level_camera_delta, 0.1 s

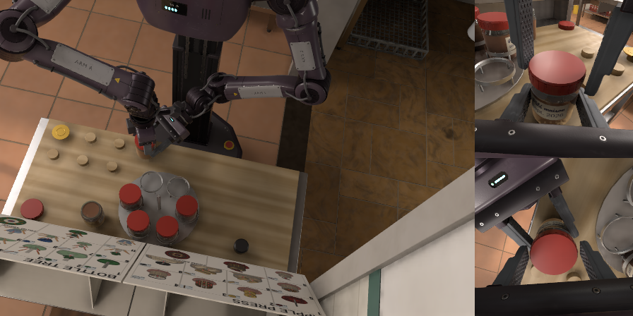R -107 1257 644, 0 100 0, 27 0 -96, 68. L -104 1299 646, -72 34 -61, -65 0 76, 57. Base. Camera 2227, 12 90 43, 99 -13 0

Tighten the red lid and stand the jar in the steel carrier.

R500500500500444500500 L500500500500500500487 B500500500
